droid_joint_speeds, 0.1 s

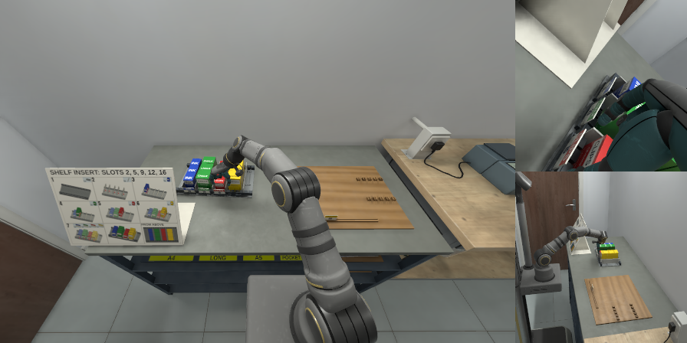R joints -18 50 9 63 34 57 -79, 520 318 95, -6 1 -100, 6 100 1, 36, tips 14 6 105, 12 71 105, 5 37 53. Torso joints 559. Base. Head 0 46. Camera 21 160 682, 70 0 -72, 0 -100 0

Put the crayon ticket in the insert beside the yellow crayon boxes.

[0.59, -0.58, 0.09, 0.94, 0.13, 0.04, -0.61, 0.56, 0.000, 0.000, 0.000, 0.000, 0.000, 0.000, 0.000, -0.001, 0.023, 0.000, 0.000, 0.000, 0.00, 0.00, 0.00]
